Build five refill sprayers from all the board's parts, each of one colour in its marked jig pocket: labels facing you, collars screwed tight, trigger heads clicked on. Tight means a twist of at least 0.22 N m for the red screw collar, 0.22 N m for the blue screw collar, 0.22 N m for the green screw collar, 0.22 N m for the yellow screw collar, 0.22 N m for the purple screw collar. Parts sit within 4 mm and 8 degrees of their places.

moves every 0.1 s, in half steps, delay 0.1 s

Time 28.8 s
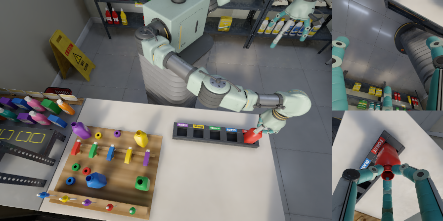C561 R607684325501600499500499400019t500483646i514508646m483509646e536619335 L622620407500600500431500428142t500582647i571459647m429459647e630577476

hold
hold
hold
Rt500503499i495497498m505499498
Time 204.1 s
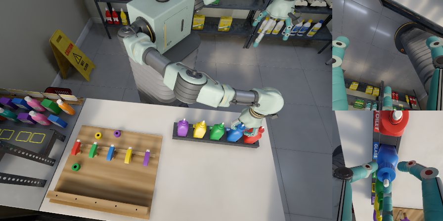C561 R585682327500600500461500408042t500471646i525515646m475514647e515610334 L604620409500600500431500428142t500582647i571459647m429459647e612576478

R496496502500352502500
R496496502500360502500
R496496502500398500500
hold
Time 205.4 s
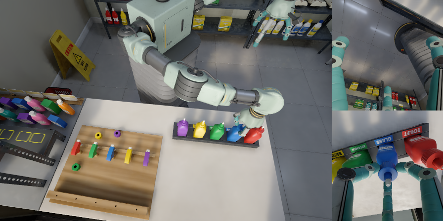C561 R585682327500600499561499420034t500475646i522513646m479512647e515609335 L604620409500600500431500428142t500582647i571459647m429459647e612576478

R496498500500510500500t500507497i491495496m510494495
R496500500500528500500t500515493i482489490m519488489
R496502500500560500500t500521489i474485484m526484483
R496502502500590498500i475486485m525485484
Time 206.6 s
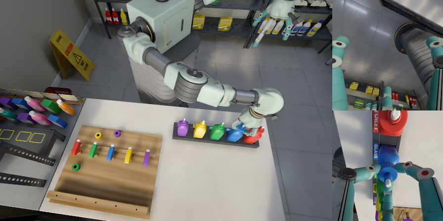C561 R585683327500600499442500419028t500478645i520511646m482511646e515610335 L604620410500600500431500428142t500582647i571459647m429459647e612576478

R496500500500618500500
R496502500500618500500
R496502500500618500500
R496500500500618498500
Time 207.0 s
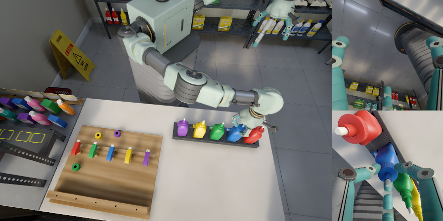C561 R585683327500600500404500472028t500478645i520511646m482511645e515611335 L604620409500600500431500428142t500582647i571459647m429459647e612577477

R496500498500618498500
R496502498500618498500
R496502500500618500500i474488485m522484486
R496500500500618500500
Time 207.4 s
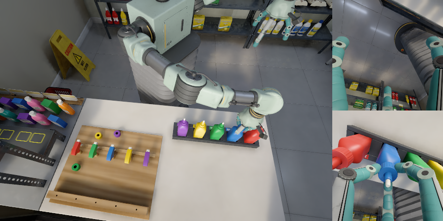C561 R585683327500600500407500537028t500478646i520511646m482511645e515612334 L604620409500600500431500428142t500582647i571459647m429459647e612576478

R496502500500618500500
R496502500500618498500
R496500498500618498500
R496500498500618500500
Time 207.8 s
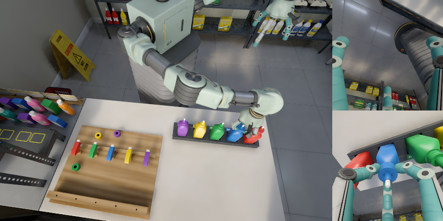C561 R585683327500600500449500586028t500478646i520512645m482510646e515613334 L604620409500600500431500428142t500582647i571459647m429459647e612576478

R496502498500618500500
R496502500500618500500
R496502500500618500500
R496502500500618500500
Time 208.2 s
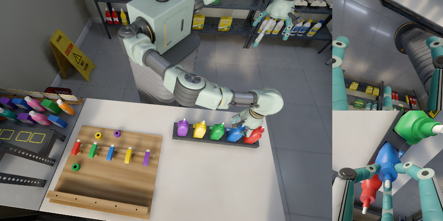C561 R585683327500600500513500599028t500478646i519512645m482510646e515614334 L604620409500600500431500428142t500582647i571459647m429459647e612576478

R496502500500618500500
R496502500498618500500
R496502500498618500500
R496502500500620500500
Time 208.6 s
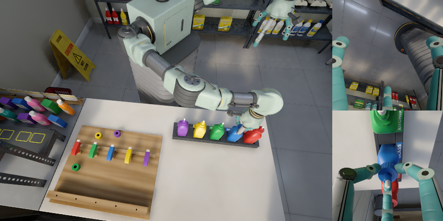C561 R585683327500600500571500570028t500478646i519512645m482510646e515615334 L604620409500600500431500428142t500582647i571459647m429459647e612576478

R496502500500620498500
R496502500500612498500
R496502500500580500500
R496502500500546500500
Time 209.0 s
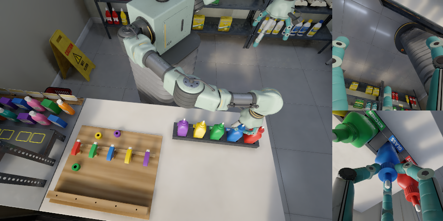C561 R585683327500600499599500512028t500478646i519512645m482510646e514617333 L604620409500600500431500428142t500582647i571459647m429459647e612576478

hold
hold
Ri476487486m523485486
hold
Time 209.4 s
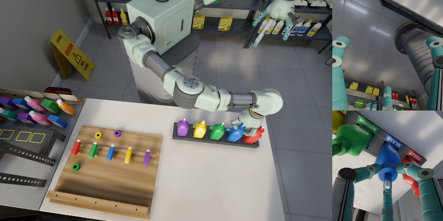C561 R585683327500600499600500491028t500478646i519512645m482510646e514617333 L604620409500600500431500428142t500582647i571459647m429459647e612576478

R496498500500500500500
hold
hold
hold
R496498502
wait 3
R496500500500498500500t500514494i482490491m517489491
R496500500500492500500t500504499i495497498m505497498
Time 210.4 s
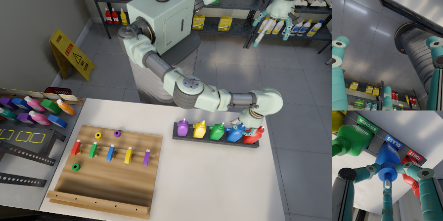C561 R585683327500600500600500491028t500478646i520511645m482510646e514617333 L604620409500600500431500428142t500582647i571459647m429459647e612576478

R496502500500482500500t500499500i501500500m499500500
R496502500500464500500t500498500i502501500m498501500
R496502500500430500500t500497500i503501500m498502500
R496500500500394500500i502501500m498502500
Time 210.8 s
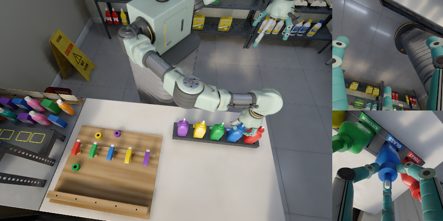C561 R585684327500600500600500503033t500475646i522513646m479511646e514617333 L604620410500600500431500428142t500582647i571459647m429459647e612576478

R498496502500368500500
R496496502500358500500
R496496502500354500500m498501500
R496496502500354500500
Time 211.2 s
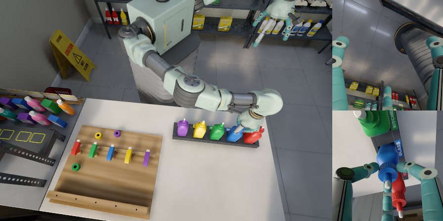C561 R585684327500600500574500568037t500473646i523514646m478513646e514616333 L604620409500600500431500428142t500582647i571459647m429459647e612576478

R496496502500352500500
R498496502500352500500t500499500
R496496502500352500500i501500500
R496496502500354500500t500499500m499501500
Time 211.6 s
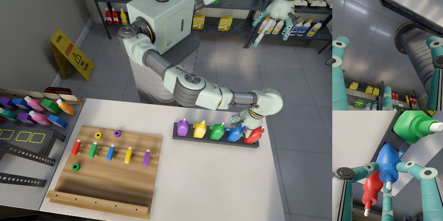C561 R585684327500600500500500600038t500473646i523514646m476513646e515614334 L604620409500600500431500428142t500582647i571459647m429459647e612576478

R496496500500354500500t500499500
R496496500500354500500
R496496502500354500500t500499500i501501500
R496496502500354500500i501501500
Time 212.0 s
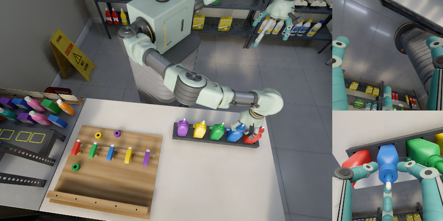C561 R585683327500600500427500568040t500472646i524514646m475514646e515612334 L604620409500600500431500428142t500582647i571459647m429459647e612576478

R496496502500352500500i501501500
R496496500500352500500i501500500
R496496500500352500500i500500501
R496496502500354500500
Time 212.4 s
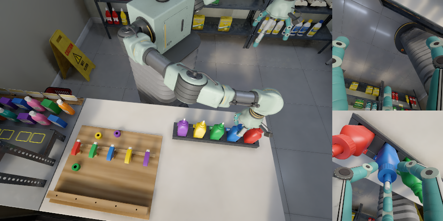C561 R585683327500600500400500492042t500471646i525514646m475514646e515611335 L604620409500600500431500428142t500582647i571459647m429459647e612576478

R496496502500354500500
R496496502500354500500
R496496502500352500500
R496496502502352500500
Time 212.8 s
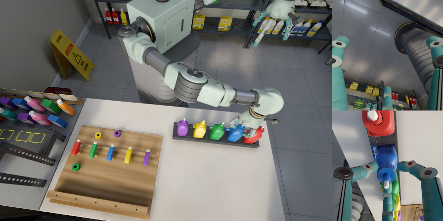C561 R585683327500600499438499422042t500471646i525515647m475514646e515610335 L604620409500600500431500428142t500582647i571459647m429459647e612576478

R496498502502352500500
R496498500500354500500
R496498500500354500500
R496496502500362500500
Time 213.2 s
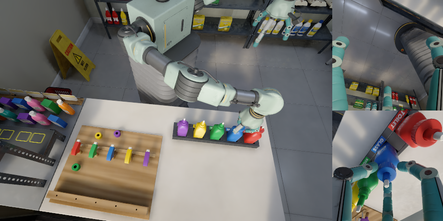C561 R585683327500600500516500401041t500471646i525514647m475514646e516609335 L604620409500600500431500428142t500582647i571459647m429459647e612576478

R496496502500398500500
hold
hold
hold
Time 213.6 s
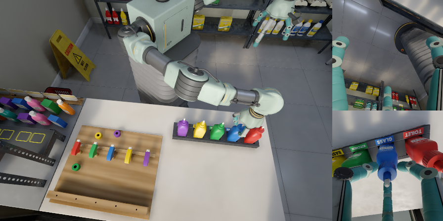C561 R585683327500600500565500424041t500471646i525514647m475514646e516608335 L604620409500600500431500428142t500582647i571459647m429459647e612576478

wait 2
Rt500504500i495497499m504498500
R496498502500504500500i495497499
R498498502500506500500t500504500i495497500
R498498502500508500500i496498500m504498500
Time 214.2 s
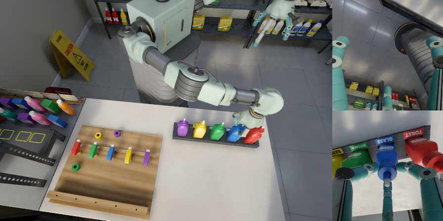C561 R585683327500600500565500424036t500474646i522513646m478513646e516608335 L604620409500600500431500428142t500582647i571459647m429459647e612576478

R496498502500510500500t500503499i496498499m503498499
R496500500500510498500t500510496i488493494m512493495
R496502500500528498500t500515493i481489489m518489490
R496502500500560500500i482489490m517490491
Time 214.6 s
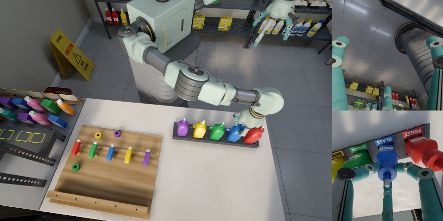C561 R585683327500600500561500421032t500475646i520512646m480512646e516608335 L604620409500600500431500428142t500582647i571459647m429459647e612576478

R496500502500592500500t500514494m515490492
R496500502500610500500
R496500502500616500500
R496502500500618500500t500514494m515490492
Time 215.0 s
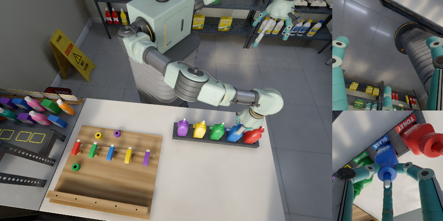C561 R585683327500600500524500403030t500476646i519512646m482511645e516609335 L604620409500600500431500428142t500582647i571459647m429459647e612576478

R496502500500618500500t500517493i480487489m518489490
R498502500500618500500t500519491i478485486m521487487
R496500500500618500500t500520491i477485485m522486487
R498500500500620500500
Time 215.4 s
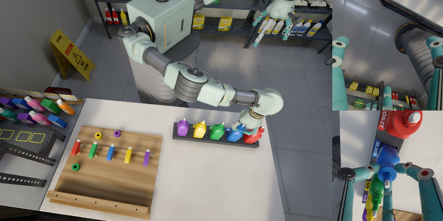C561 R585683327500600500459500409029t500476646i519512646m482511645e516610335 L604620409500600500431500428142t500582647i571459647m429459647e612576478

R496500500500620500500
R496502500498620500500
R496500500498618500500
R496500500498618500500
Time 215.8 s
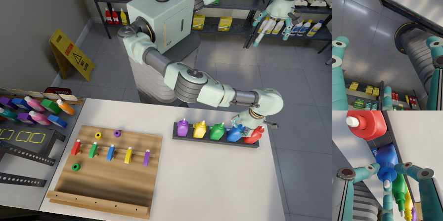C561 R585683327500600500411500454029t500476646i519512645m482511645e515610335 L604620409500600500431500428142t500582647i571459647m429459647e612576478

R496502500500618500500
R496502500500618500500
R496500500500620500500i478484486m521487488
R496500500500620500500
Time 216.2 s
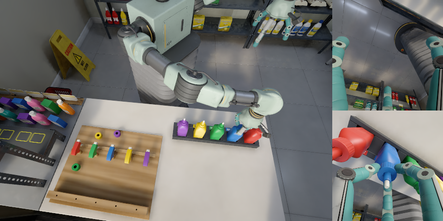C561 R585684327500600500403500526029t500476646i519512645m482511645e515611335 L604620409500600500431500428142t500582647i571459647m429459647e612576478

R496500500500620500500
R496502498500618500500
R496502498500618500500
R496500498500618500500
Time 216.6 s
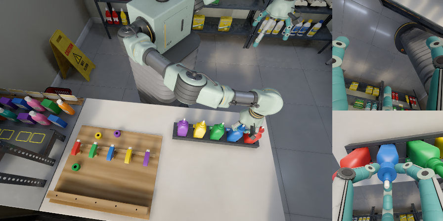C561 R585684327500600500434500575029t500476646i519511645m482511645e515612334 L604620409500600500431500428142t500582647i571459647m429459647e612576478

R496500498500608500500
R496502498500596500500
R494502498500584500500
R494502498500580500500i478483486m520486488
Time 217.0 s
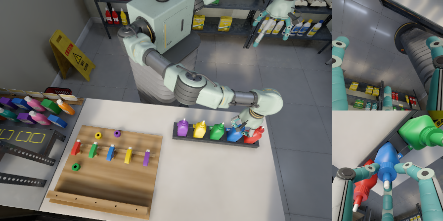C561 R585684327500600500490500599029t500476646i519511645m482511645e515613334 L604620410500600500431500428142t500582647i571459647m429459647e612576478

R494502500500578500500
R496500500500578500500
R496502500500578500500
R496502498500578500500
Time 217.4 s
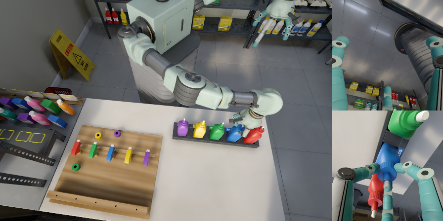C561 R585684327500600500534500594029t500476646i520510645m483512645e515613334 L604620410500600500431500428142t500582647i571459647m429459647e612576478

R494502500500578500500t500521490i475487485m518483488
R494502500500578500500i473489485m515483488
R494500500500578500500i472491485m514482489
R494502500500578500500i471492485m513480489
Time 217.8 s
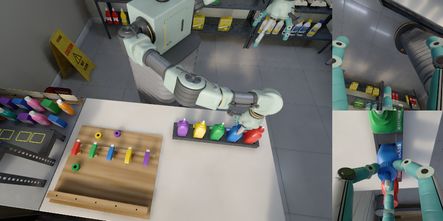C561 R585684327500600500570500571029t500476645i523506645m486514644e515614334 L604620409500600500431500428142t500582647i571459647m429459647e612576478

R494502500500564500500i470494485m511478489
R494502500500550500500
R496496502500486500500t501519491i468498486m509475490
Ri468499485m508473489
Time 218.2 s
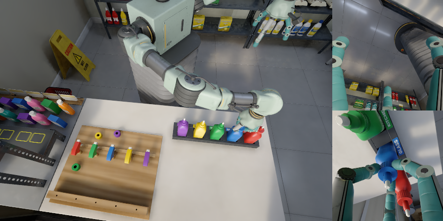C561 R585684327500600500591500542029t500477645i524503645m488516644e515615334 L604620409500600500431500428142t500582647i571459647m429459647e612576478

hold
R496498500t501520491i469499486m510473488
hold
Rt501512495i482495492m509484493
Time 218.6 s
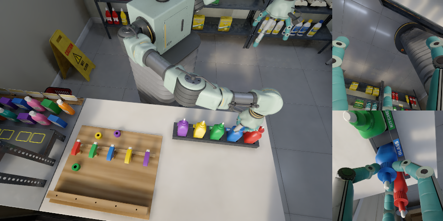C561 R585684327500600500585500553028t500476645i522506645m485514645e515614334 L604620410500600500431500428142t500582647i571459647m429459647e612576478

R496496498t500502499i497499499m502497499
Rt500499500i501500500m499501500
R496494498t500498500i501502500m497501500
Rt500498500i501502500
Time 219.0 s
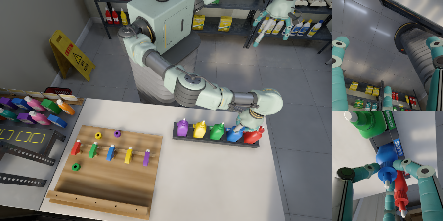C561 R585684327500600500585500553032t500475646i524505645m484516645e515614334 L604620409500600500431500428142t500582647i571459647m429459647e612576478

R494494500
Rt500500499
Rt500501500i499501499
hold
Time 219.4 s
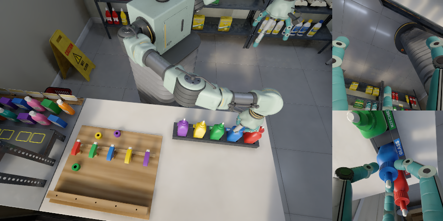C561 R585683327500600500585500552035t500474646i525508645m482516645e514614334 L604620409500600500431500428142t500582647i571459647m429459647e612576478

Ri498500499
Rt500500501i497506501m497496501
R496498502t500503501i498506502m499495502
R496500502i500506501m500496501
Rt500501500i498501500m500499500
Rt500504498i493496497m506496497
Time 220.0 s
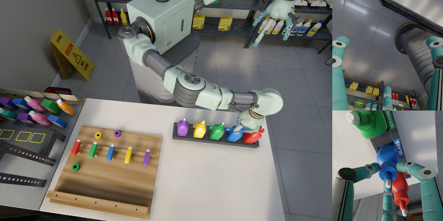C561 R585683327500600500585500552034t500476647i524513647m480512647e514614334 L604620409500600500431500428142t500582647i571459647m429459647e612576478

Rt500505497i490494496m507495496
Rt500504498i493496497m506496497
R496498502500492500500t500505498i492496497m507496497
R496498502500480500500t500506497i491495496m508495496
